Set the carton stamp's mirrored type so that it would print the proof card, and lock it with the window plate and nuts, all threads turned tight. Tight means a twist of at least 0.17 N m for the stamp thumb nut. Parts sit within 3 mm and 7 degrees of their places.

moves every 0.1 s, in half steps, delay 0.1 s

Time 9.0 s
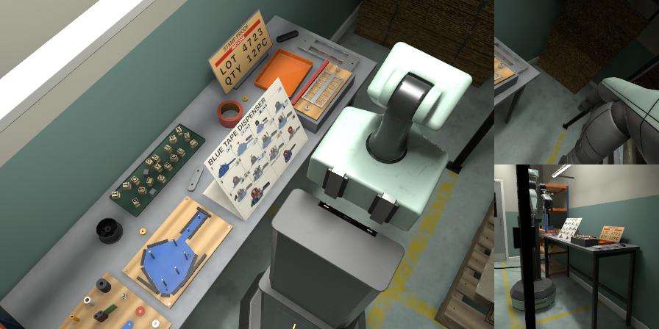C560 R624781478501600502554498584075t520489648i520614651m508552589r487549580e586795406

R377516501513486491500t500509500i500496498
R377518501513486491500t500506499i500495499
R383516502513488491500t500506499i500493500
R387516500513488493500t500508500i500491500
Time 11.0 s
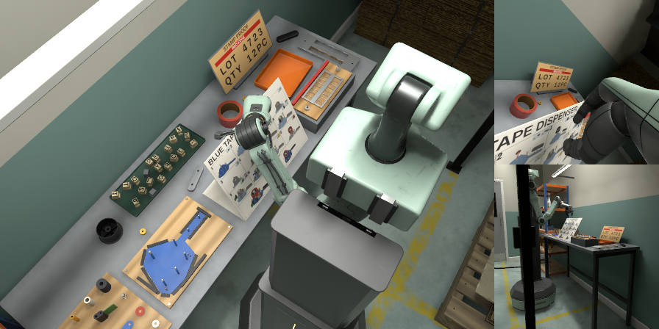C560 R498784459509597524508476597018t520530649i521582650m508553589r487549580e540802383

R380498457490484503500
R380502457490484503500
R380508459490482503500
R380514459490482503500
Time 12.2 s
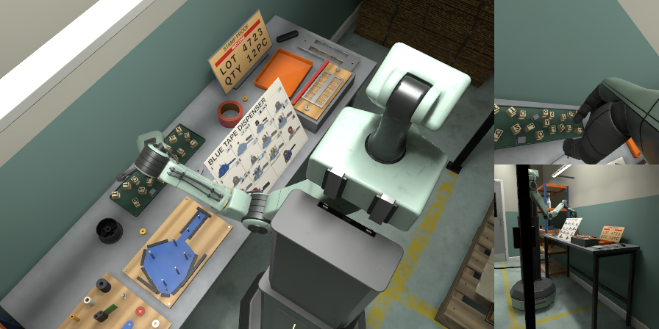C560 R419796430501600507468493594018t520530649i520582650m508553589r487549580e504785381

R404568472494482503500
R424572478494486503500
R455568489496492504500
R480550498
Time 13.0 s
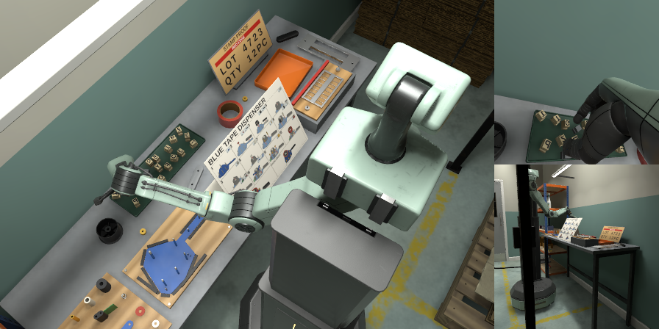C560 R395818422499600502454498589018t520530649i520582650m508553589r487549580e496779379

hold
R500500502
R500506502e500506500
R500520500e500520500
R500534500e500534500
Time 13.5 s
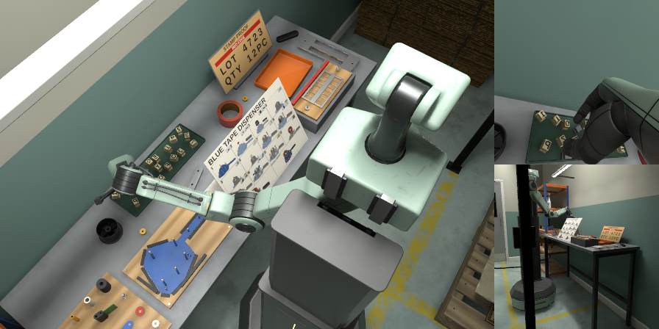C560 R395818422499600502454498589018t520530649i520582650m508553589r487549580e496780380

R500546500e502542500
R500550500e502544500
R500548500e502544500
R500544500e502542500
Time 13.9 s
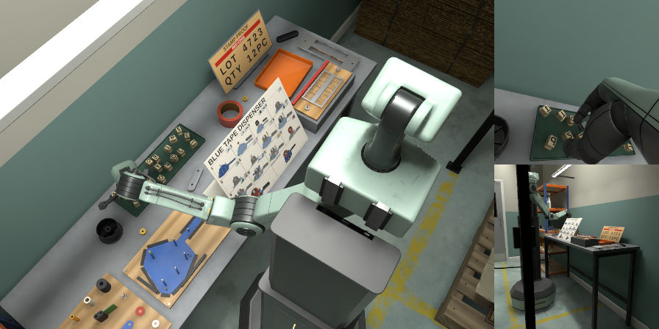C560 R395828422499600502454498589018t520530649i520582650m508553589r487549580e496788380

R502540500e500540500
R502538500e500540500
R500538500e500540500
R500538500e500540500
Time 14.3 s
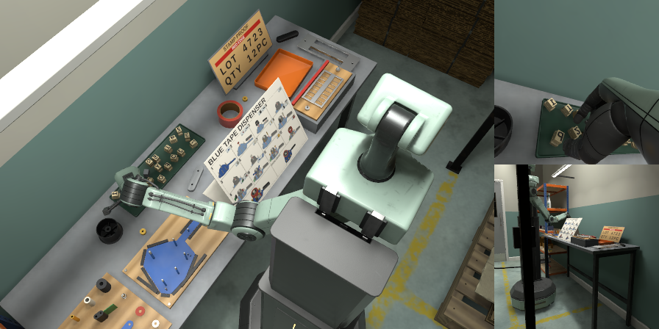C560 R395836422499600502454498589018t520530649i520582650m508553589r487549580e496797380

R500532500e500540500
R500522500e498534500
hold
hold
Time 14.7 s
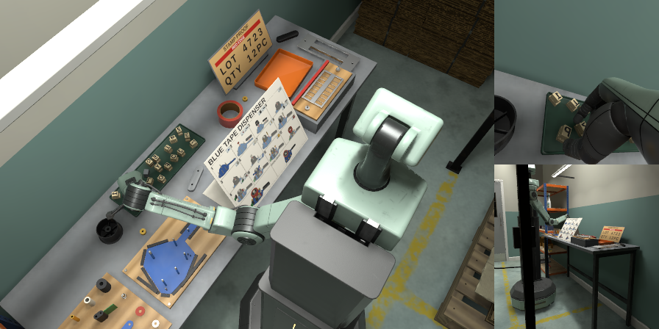C560 R395844422499600502454498589018t520530649i520582650m508553589r487549580e496806380

hold
hold
R498508500
R496516502500498500500
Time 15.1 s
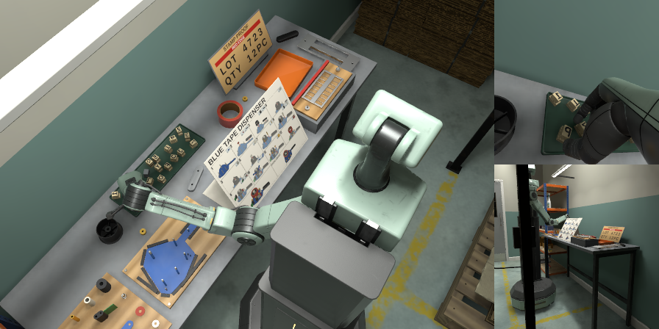C560 R395844422499600502454498589018t520530649i520582650m508553589r487549580e496806380

R494518501
R496520502
R498516502
R500516500t500502500i500499500
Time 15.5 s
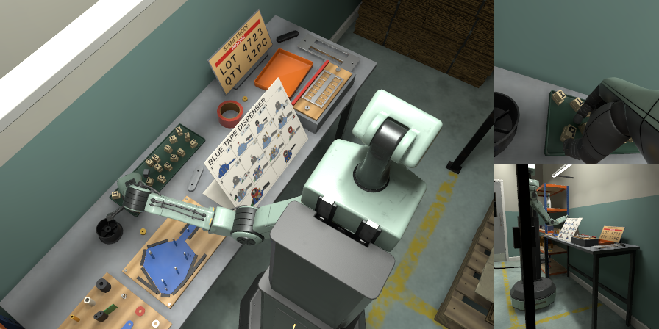C560 R394848422499600502454498589018t520530649i520582650m508553589r487549580e496806380

R502512500t500505500i501496500
R502508500i501493500
R500504500t500504500i500496500
Rt500504500i500496500
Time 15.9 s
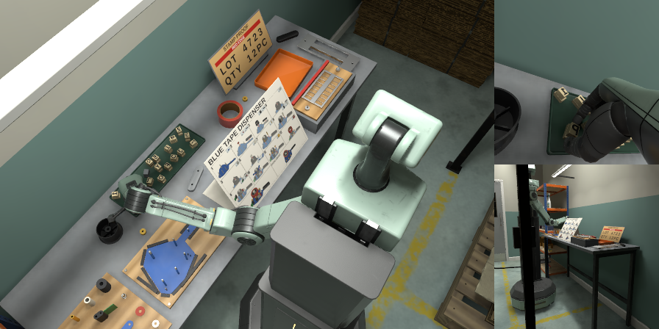C560 R394851423499600502454498589012t520534649i521578650m508552589r487549580e496806380

Rt499504500i500496500
Rt499500500i500501500
R500496500t500504499i500496499m500500499r500500499
R500474500t501509497i501491497m500500496r500500496
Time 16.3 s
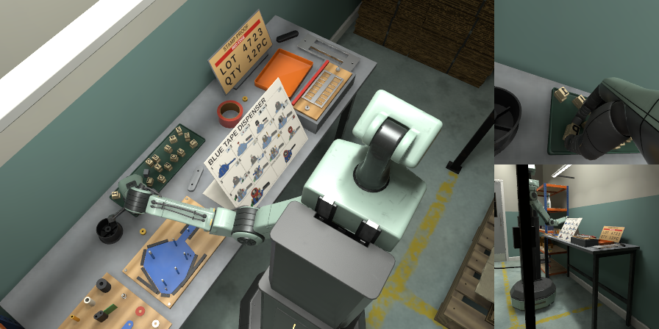C560 R394851422499600502454498589008t519537649i521576650m508552589r487549580e496806380

R500448500t502512496i502488496
R502416500m500500496r500500496
R504392502t502512497i502489497m500500496r500500497
R505378509t501512497m500500496r500500497
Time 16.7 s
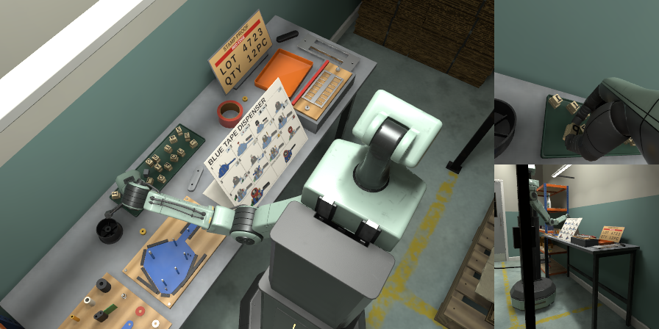C560 R394840423498600502454497589006t520538648i521574649m508553585r487549576e495805380

R507376515500498498500m500500496r500501497
R510376521m500500496r500501497
R513378526
R520380536500498498500m500500497r500501497
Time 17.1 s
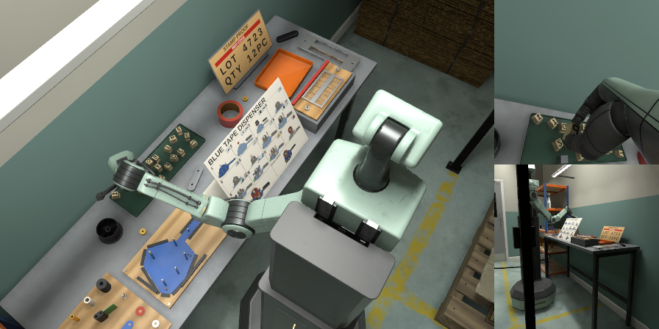C560 R395813426498600502453497588006t520538648i521574650m508553580r487549571e488798383

R525386549500496498500
R534396564m500501498r500501498
R540408577498496500500
R549430590498494500500
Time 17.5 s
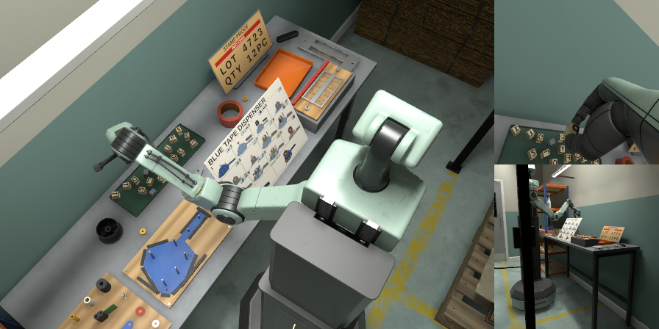C560 R401788436499600503451497587006t520538648i521574650m508553577r487551568e482788391

R554450600500494500500
R557472606500494500500
R561488609500494500500
R567500608500494500500
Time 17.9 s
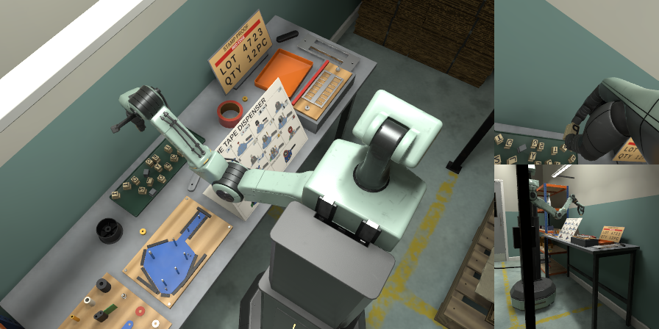C560 R412776458499600502447498585007t520538648i521574650m508554576r487551568e485783407

R574504604500494500500
R578506597502494500500
R585506591502494500500
R592506586500494500500
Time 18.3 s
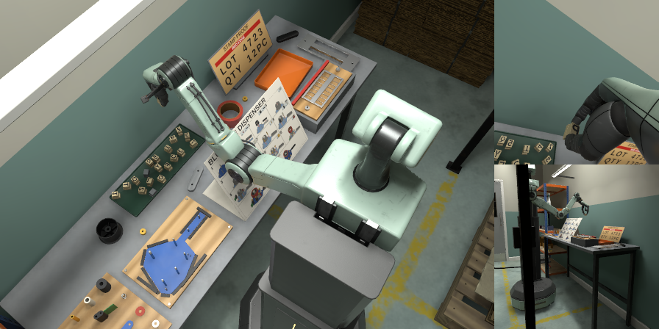C560 R428777481499600502443498582007t520538648i521574650m508554576r487551568e495783421

R596506582500494500500
R601506577500494500500
R603506571500494500500
R608506565500494500500
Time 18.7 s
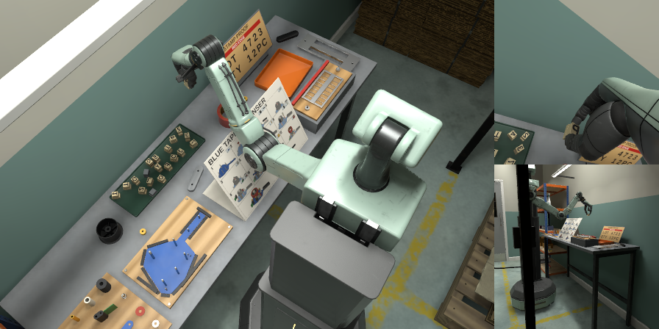C560 R449779500499600502439498579007t520538648i521574650m508554576r487551568e509785433

R610506562500494500500
R613504556500494500500
R615504550500494500500
R618506542500494500500
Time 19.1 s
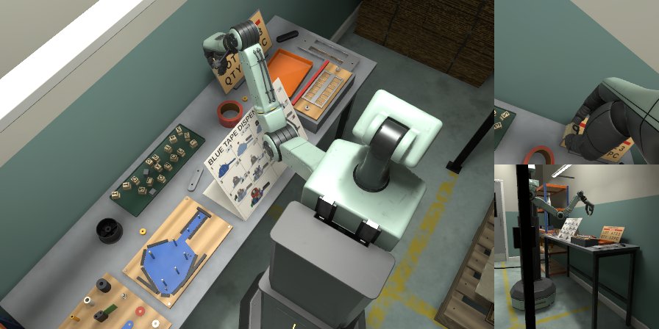C560 R470780512498600502435497576007t520538648i521574650m508554576r487551568e524787442

R623506535500494500500t502511497r500501499
R624506527498494498500
R625506519498494498500
R625506513500494500500
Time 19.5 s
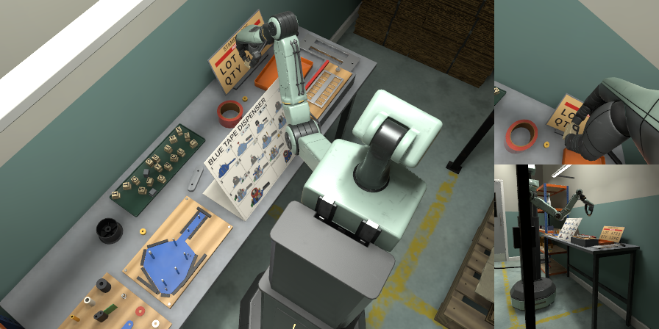C560 R500781522498600502431498573007t520538648i521574650m508554576r487552567e541788447

R626506507500494500500
R627506501498494500500
R625510497498494500500
R621522494500494500500
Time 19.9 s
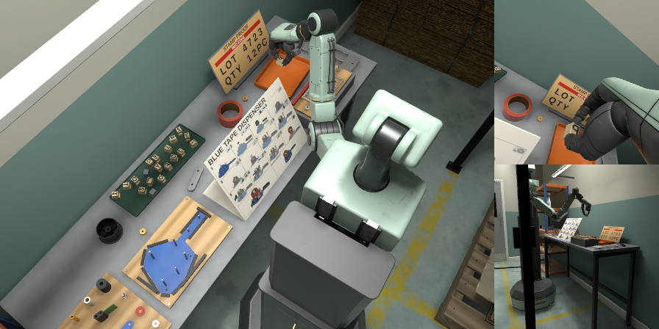C560 R528783524498600502428497569007t520538648i521574650m508554576r487552567e558790449

R617538494500494498500
R605562495498494498500
R589582495498496500500
R569600497
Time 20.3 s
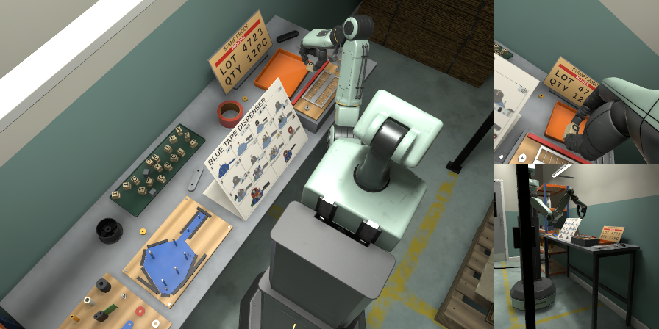C560 R551789523498600502425497566007t520538648i521574650m508554576r487552567e573795445

R549612497500498498500
R530614497500498498500
R516608500
R506584501
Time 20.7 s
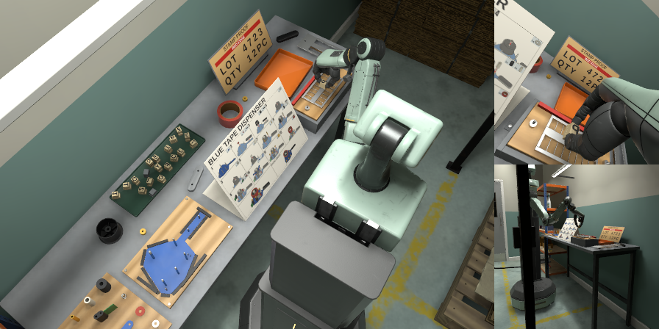C560 R565812523498600501423498564007t520538648i521574650m508554576r487552567e578804435

R502558498
R500528498
hold
hold
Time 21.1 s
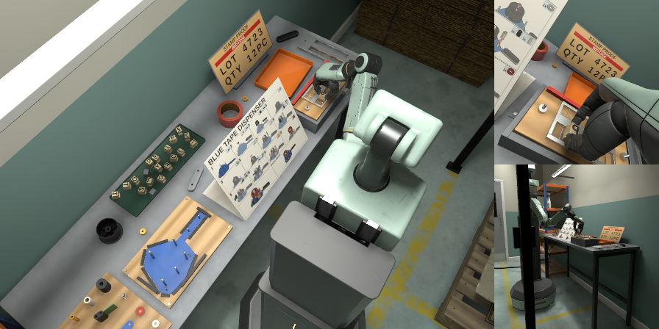C560 R567829522498600501423498564007t520538648i521574650m508554576r487552567e577809430

R498500500
hold
R500500500
hold
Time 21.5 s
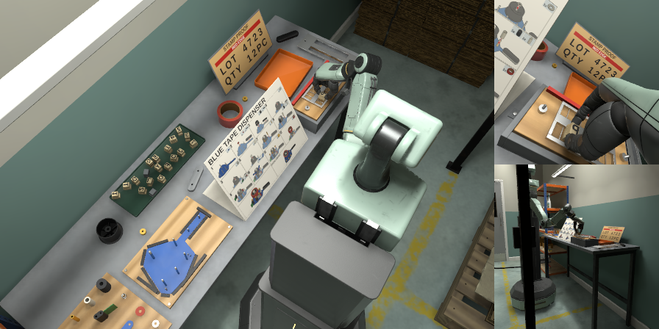C560 R567829522499600501423498564007t520538648i521574650m508554576r487552567e577809430

hold
R500502502500498500500
R500504502
R500508502500498502500
R500512500
R500512500
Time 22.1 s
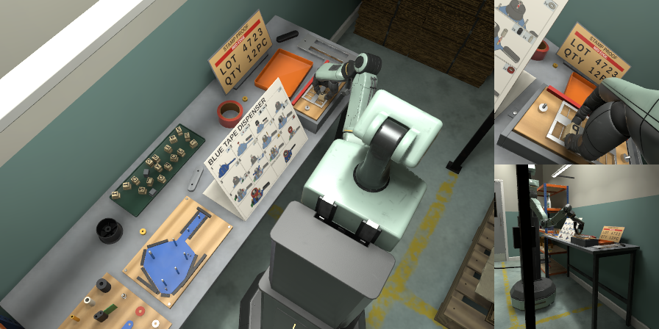C560 R566830523498600501423498563007t520538648i521574650m508554576r487552567e577809431

R500512500
R500512498
R500510498
hold
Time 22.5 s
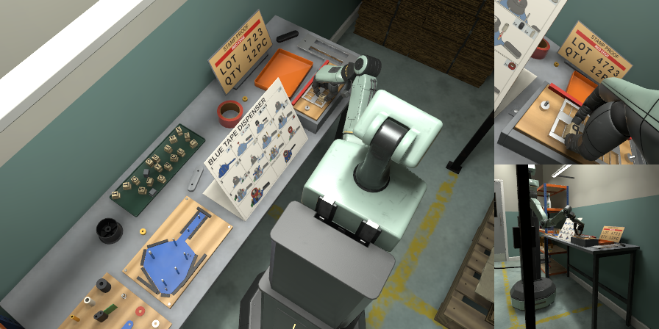C560 R566832523498600501422497563007t520538648i521574650m508554576r487552567e577809430

hold
R500500500
hold
Rt502508498i501491498
Rt500503499i500497499
Rt500499500i500501500
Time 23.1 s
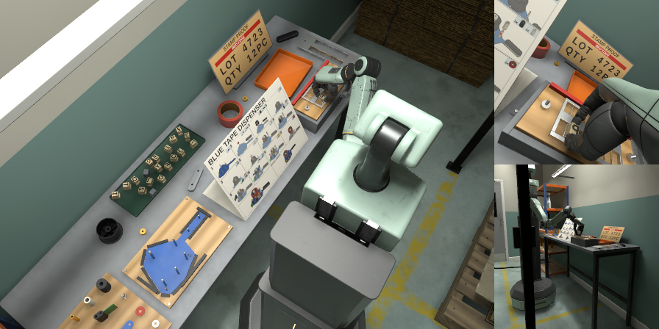C560 R566833523498600501422497563007t521538648i521574650m508554576r487552567e577809429

hold
Rt500499500i500501500
hold
Rt500498500i500501500
Ri500501500
Rt500499500
R500492500t500499500i500501500m500499505r500498504
R500486500i499501500m500498508r500497507
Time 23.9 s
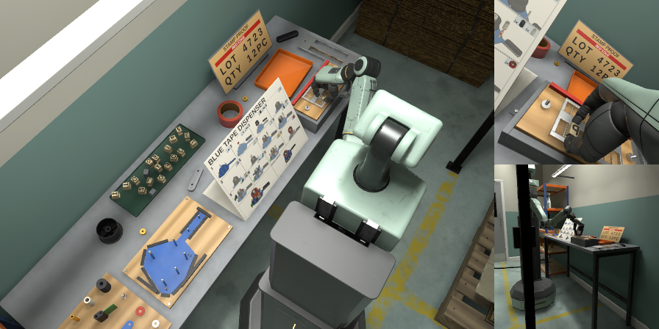C560 R566833523498600501422497563012t520535648i521577650m508554576r487552567e577809429

R500478500t499499500i499501500m500499508r500498509
R500470500t499500500i499499500m500500509r500499509
R500456500t499502500i500497500m500501506r500500505
R498438500t500500501i500499500
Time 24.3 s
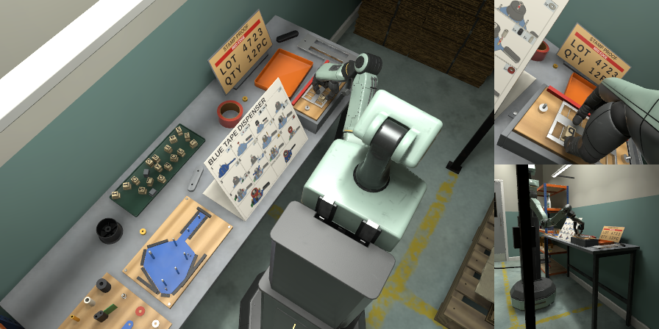C560 R566829523498600501422497563012t520534648i520578650m508552586r487549577e578808431

R494412499500504500500t500502500i500497499
R486390499500506502500t500500501i500501500
R474378497498510504500t501500500
R462378494498516504500t500499500
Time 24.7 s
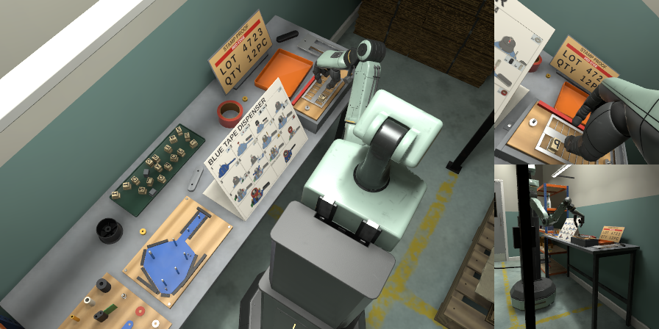C560 R565810523497600502424497565010t519536649i521576650m508553589r487549579e578803437

R441388492497524506500
R421404490497534510500
R399434487499542514500
R383462484500550516500
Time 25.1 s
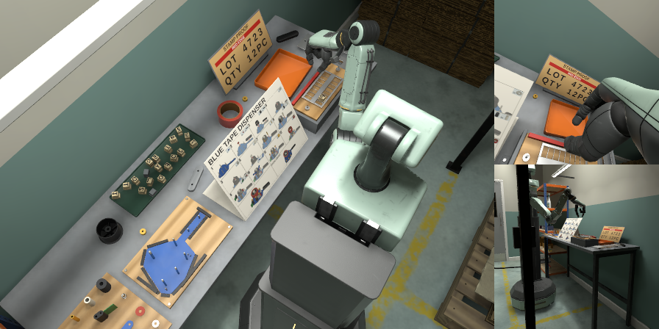C560 R552785521493600501438494578011t520535649i521577650m508553589r487549579e573795444

R376490479500550516500
R372506477503546514500
R374514471503538512500
R377514463501528510500
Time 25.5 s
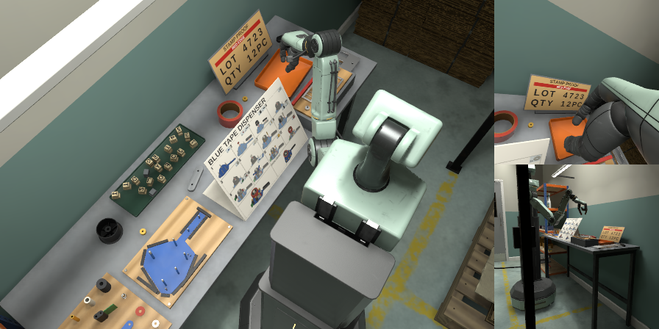C560 R525781517482598507472488595011t520535649i521577650m508553589r487549579e554801439

R378514457499516508500
R380512451499508506500
R383510446499498506500
R383508442498492504500
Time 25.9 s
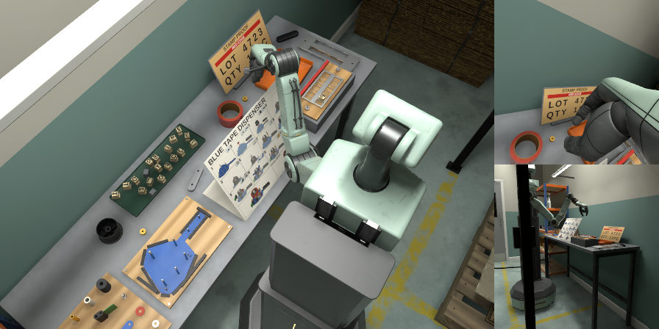C560 R501784509477597510487487598011t520535649i521577650m508553589r487549579e537806430

R386510440496492504500
R386510440
R388512436496504502500
R388514434496514502500
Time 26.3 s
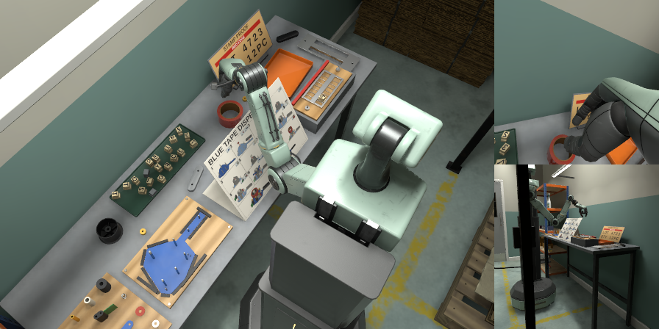C560 R472786494474596507484489598011t520535649i521577650m508553589r487549579e524807422

R388514432496526502500
R389516430494536501500
R393516431494546499500
R396520433494554499500
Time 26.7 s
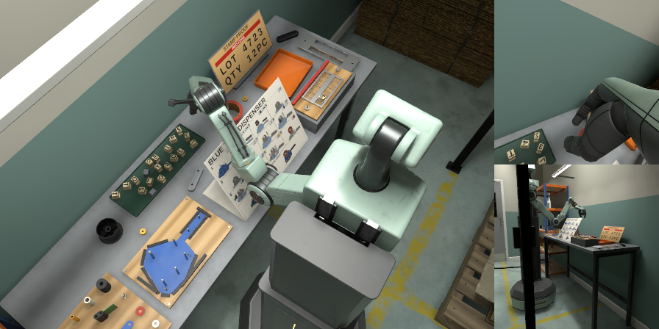C560 R450789480474596507499492600012t520535649i521577650m508553589r487549579e507804410

R408528438496554500500
R425536448498548500500
R434544455496544502500
R442566460496538504500
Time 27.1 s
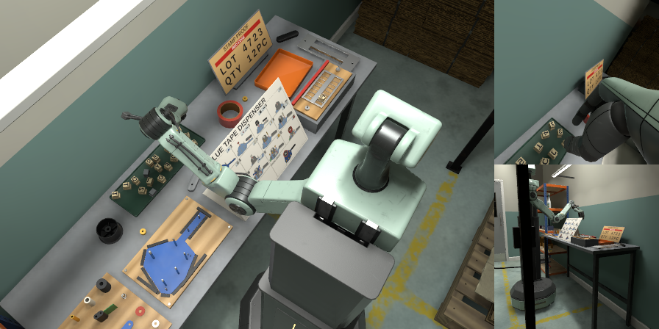C560 R427796465480597514541496591012t520535649i521577650m508553589r487549579e492795399

R449588467498534502500
R460608474498526502500
R472618479498518502500
R483624486498512502500
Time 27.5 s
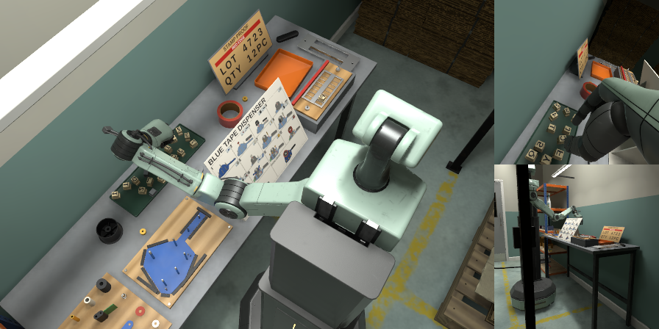C560 R415815457483597517564498577012t520535649i521577650m508553589r487549579e485790394

R491618493498508502500
R496594498
R500568498500500502500
R502536500
